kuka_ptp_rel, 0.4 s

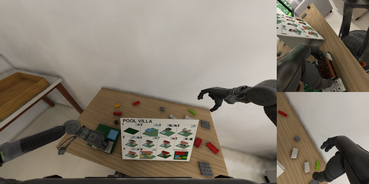R joints -6 67 20 126 70 -77 12, 369 -372 312, 1 0 -100, 97 26 1, 69, tips 15 5 124, 24 89 126, 6 89 125, -10 40 66, -22 39 59. L joints 18 69 -58 113 95 -52 -82, 220 245 62, 0 -1 -100, 26 97 0, 58, tips 15 -9 125, 24 -82 125, 6 -82 126, -10 -43 56, -22 -42 51. Torso joints 373. Base. Head 0 47. Camera 70 0 725, 68 0 -73, 0 -100 0

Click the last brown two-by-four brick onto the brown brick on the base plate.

R: GRIP(68.5)
L: PTP_REL {A1 -0.14, A2 -0.72, A3 -0.32, A4 -0.84, A5 -0.48, A6 -0.19, A7 -0.38}
L: GRIP(43.5)
